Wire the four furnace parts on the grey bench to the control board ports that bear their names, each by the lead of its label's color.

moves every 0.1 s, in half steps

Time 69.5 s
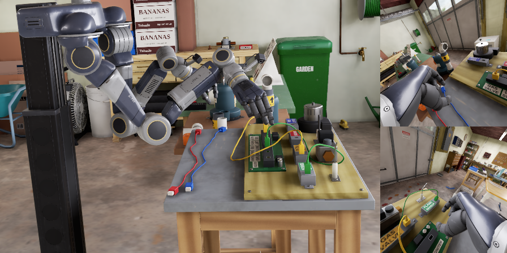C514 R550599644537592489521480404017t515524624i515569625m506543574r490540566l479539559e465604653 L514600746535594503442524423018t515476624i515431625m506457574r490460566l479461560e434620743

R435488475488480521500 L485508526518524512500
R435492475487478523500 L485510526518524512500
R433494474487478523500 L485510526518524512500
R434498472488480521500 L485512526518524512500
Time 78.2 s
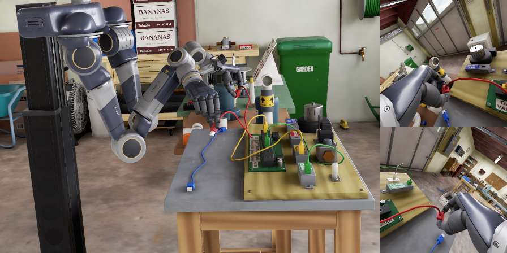C514 R513597634519596478531473409008t515530624i515561626m507545563r490543556l478542551e446615652 L539598754529595511430529435007t515468624i515437625m506455562r490457556l478458551e451615732

R540498523515516474500e513490531 L545490480476480486500
R540502523513516475500e512490528 L545492480476482486500
R540504523513518475500e511492520 L544494482476482486500
R539508522514518476500 L546496483474482485500e524480473
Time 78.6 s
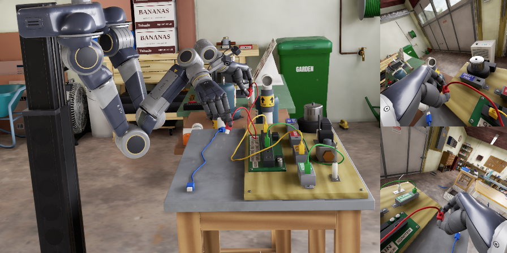C514 R523598640534593485514479403007t515530624i515561626m507545563r490543556l478542551e449613657 L550596750538593498443522421007t515468624i515437625m506455562r490457556l478458551e458611727

R539512522514516476500 L547498481474482485500
R538518519515516474500 L545500480476480486500
R538522519515518474500 L545500480476480486500
R536526518514518476500 L546500478476482486500
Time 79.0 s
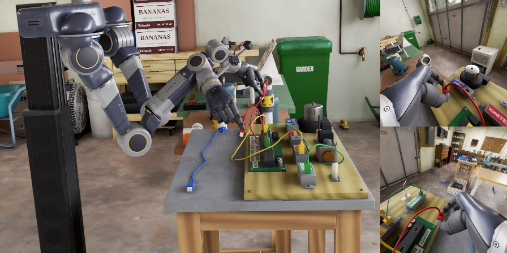C514 R532602644549586489498489401007t515530624i515561626m507545563r490543556l478542551e450612659 L561596745549586487457511410007t514468624i515437625m506455562r490457556l478458551e463607722

R534532514514516476500 L548502480476482486500
R531540512513514477500 L551502479480484486500
R528544509510512482500 L551504479484488489500
R524540507506508487500 L545504480488492492500
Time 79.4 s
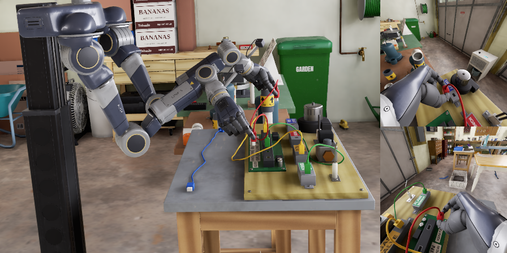C514 R540611647560579490487498401007t515530624i515561626m507545563r490543556l478542551e449613660 L573597740558579481467501405007t514468624i515437625m506455562r490457556l478458551e468602719

R517532504 L533502484493494495500
R508520503 L521500490
R500508500501500498500
hold
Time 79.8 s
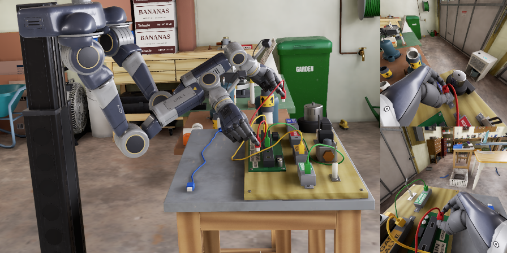C514 R542615647562578491486499401007t515530624i515561626m507545563r490543556l478542551e448613659 L577598738559579481469500405007t514468624i515437625m506455562r490457556l478458551e471600718

Lt502492498
L498498499
R500500500t501510497i501491497 L498498499
R506500502t501511497i502489497
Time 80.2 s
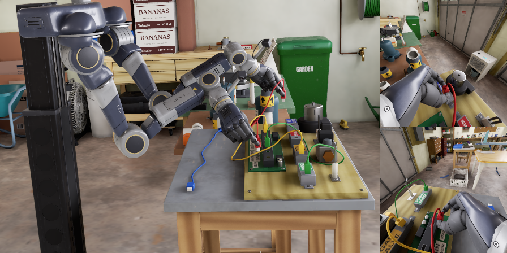C514 R542615647562578491486500401007t515530624i515561626m507545563r490543556l478542551e448613659 L577597738559578481469500405007t515468624i515437625m506455562r490457556l478458551e471600718

R512500503i502489496m500500499
R518502505499500502500t501511497
R523504506
R524510507500498500500
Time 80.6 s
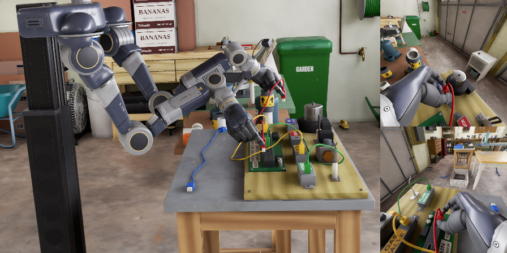C514 R547616648561578491486499401007t515530624i516560625m507545562r490543556l478542551e451611661 L577597738559578481469500405007t515468624i515437625m506455562r490457556l478458551e471600718

R523514506
R515514503498498499500
R506512502
R502508501
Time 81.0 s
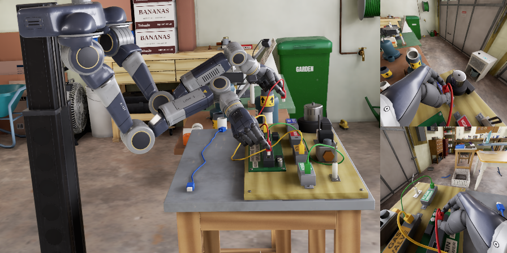C514 R550619649562578491487498401007t515530624i516560625m507545562r490543556l478542551e452611661 L577597738559578481469500405007t515468624i515437625m506455562r490457556l478458551e471600718

hold
hold
hold
R497498501504506501500
R496498499506510502500
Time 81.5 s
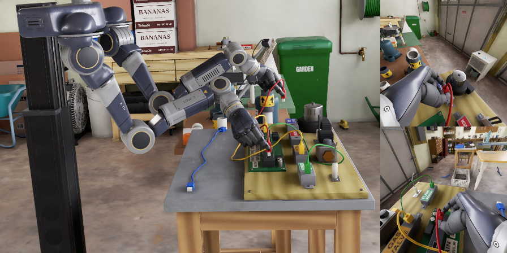C514 R550620649561578491486499401007t515530624i516560625m507545562r490543556l478542551e453610661 L577597738559578481469500405007t515468624i515437625m506455562r490457556l478458551e471600718

R497500501504508501500
R497502501504506501500
R497506501
R497508501
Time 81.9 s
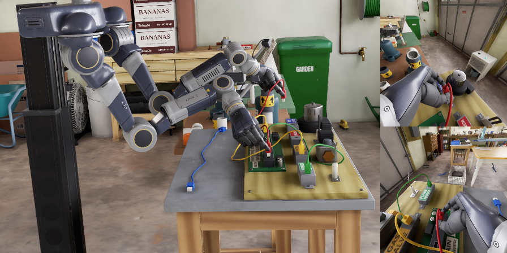C514 R550621649560579490481502402007t515530624i516560625m507545562r490543556l478542551e454609662 L577597738559578481469500405007t515468624i515437625m506455562r490457556l478458551e471600718

R498508499
R498508499
R497508501
R497508501
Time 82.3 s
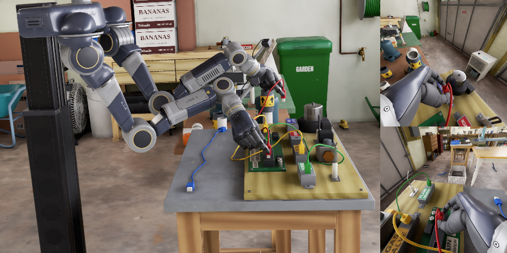C514 R550622649561579490481502402007t515531624i516561625m507545562r490543556l478542551e454610662 L577597738559578481469500405007t515468624i515437625m506455562r490457556l478458551e471600718

Rt502514496i502487496
Rt502516495i502484495
Rt503519494i503482494 Lt500492498i501506499
Rt502521493i503479492
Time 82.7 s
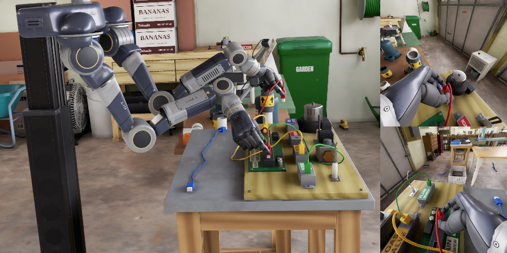C514 R550622649561579490481502402006t516531624i516560625m507545562r490543556l478542551e453610662 L577597738559578481469500405007t515468624i515437625m506455562r490457556l478458551e471600718

Rt503524491i504476490
R498504499500492500500
R498504499500486500500
R497504501500496500500
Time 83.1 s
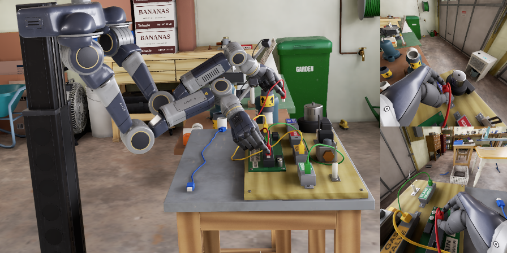C514 R550622649561579493486502401006t516532624i516560625m507545562r490543556l478542551e452611661 L577597738559578481469500405006t514467624i515436626m506455562r490457556l478458551e471600718

R498504503502512501500
R499504504502520501500
R499504504499518502500
R499504502499504502500
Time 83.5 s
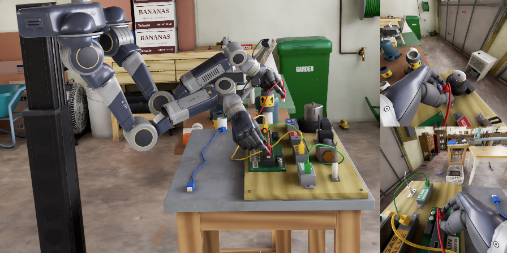C514 R550623649560579487476502403006t515532624i516561626m507545562r490543556l478542551e455609663 L577597738559578481469500405006t514467624i515436626m506455562r490457556l478458551e471600718

R498504499500490500500
R497504498500488500500
R497504501
hold
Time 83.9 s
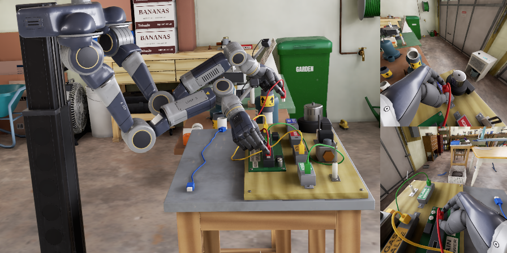C514 R550623649561579490481502402006t516532624i516561626m507545562r490543556l478542551e453610662 L577597738559578481469500405006t514467624i515436626m506455562r490457556l478458551e471600718

hold
R499508502499500502500t504530487i506469485
R499512502496500502500t504532486i506468483
R498516503494500501500
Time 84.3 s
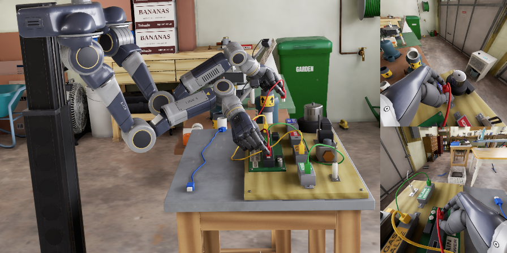C514 R550623649561579488481500402005t516532624i516560625m507545562r490543556l478542551e453610662 L577597738559578481469500405006t514467624i515436626m506455562r490457556l478458551e471600718

R498520503494500501500
R499524502
R499528502
L500500500499500502500
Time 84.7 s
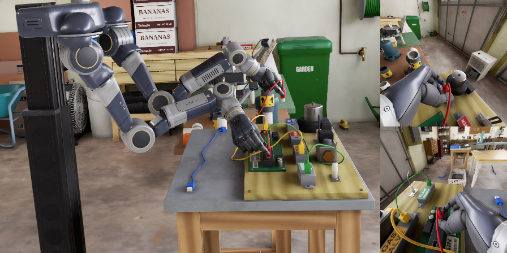C514 R550625649561578486481498402005t516532624i516561625m507545562r490543556l478542551e453610662 L577597738559578481469500405006t514467624i515436626m506455562r490457556l478458551e471600718

hold
Lt502494498i501508498
hold
hold
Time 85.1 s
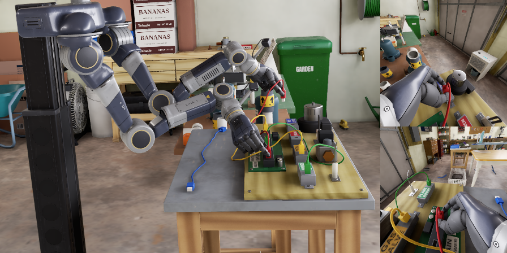C514 R550625649562578486481498402005t516533624i516561625m507545562r490543556l478542551e453610662 L577597738559579480469499405007t515467624i515436625m506455562r490457556l478458551e472599718

R499522502498500503500
R499524502495500504500
R499524502497500505500
R499524502498500506500 L501500498
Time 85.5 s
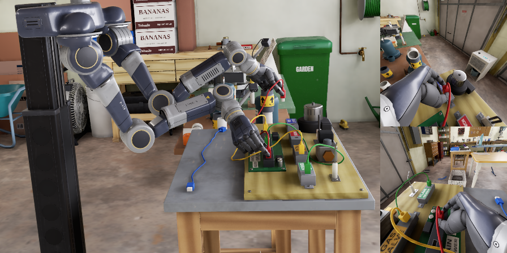C514 R550625650562577484481495402005t517533623i516561625m507545562r490543556l478542551e453610662 L576597738559579480469499405007t515467624i516437625m506455562r490457556l478458551e472599718

R499514502
R499506502
R497500501503500502500
R497496501
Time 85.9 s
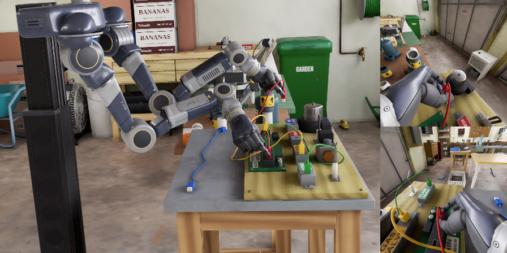C514 R550625649560578484481495402005t516533623i516561625m507545562r490543556l478542551e453610662 L577598738558579480469499405007t515467624i516437625m506455562r490457556l478458551e472599718

R497496501
hold
Rt503524490i505473488
Rt502518494i503479492
Rt502515495i503483494
Rt501506498i501494498
R499500502t500499500i500501500
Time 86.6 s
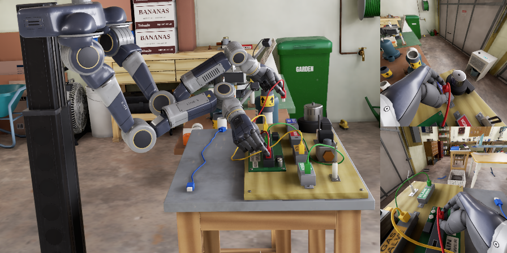C514 R550625649560579485481495402006t516532624i516562626m507545562r490543556l478542551e453610662 L577597738558579480469499405007t515467624i516437625m506455562r490457556l478458551e471599718

Rt500498500i500502500
R497502501t500497500i500502500
R494500501t500496500i500503500
R492496502t500494500i500505499m500499505r500498504l500498504
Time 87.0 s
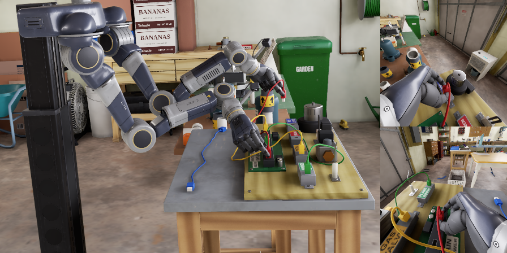C514 R550625650560579485481495402011t515529624i515565626m507545562r490543556l478542551e453610662 L577597738558579480469499405007t515467624i516437625m506455562r490457556l478458551e471599718

R487488501m500499506r500499504l500499503
R483484500t500497501m500500506r500498507l501498506
R480476501500498500500m499500506r500500504l501500503
R478468500500496500500i500500501m499500506r500500504l500500503
